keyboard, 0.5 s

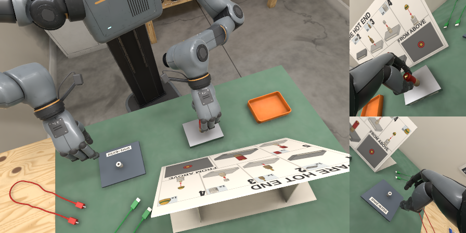R -297 506 174, 1 100 -5, 43 -5 -90, 20, tips 17 21 124, 26 71 125, 6 44 75, -13 40 67. L 25 582 270, 1 100 -5, -36 5 93, 7, tips 16 -30 123, 25 -62 125, 6 -44 72, -13 -40 64. Base. Camera 653, -10 88 46, 99 11 0

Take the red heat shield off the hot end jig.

L> d2 r42 w1 x7 middle 0 0 -4 ring 0 0 -4
